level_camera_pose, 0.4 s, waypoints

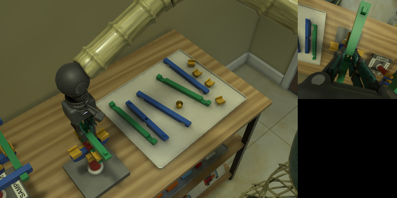R -199 865 580, -1 100 0, -77 -1 -64, 20. Base. Camera 1147, 0 78 63, 100 0 0
R450716395499600500423499436020 B500500500

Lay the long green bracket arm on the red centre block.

R451718395500600500424500435010
